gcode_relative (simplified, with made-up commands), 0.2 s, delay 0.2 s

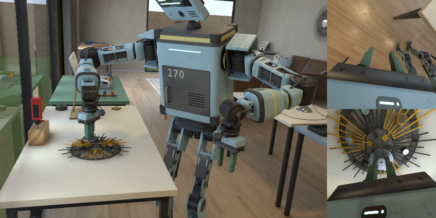R 424 -318 64, 1 0 -100, 99 15 0, 22. L 418 363 112, 0 1 -100, -36 -93 -1, 45. Base. Camera 1413 693 598, -82 -50 -27, -53 84 5

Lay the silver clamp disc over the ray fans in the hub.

T1 G91 G1 X-2.3 Y18.5 Z-5.0 A0.0 B0.0 C0.0 S0.0
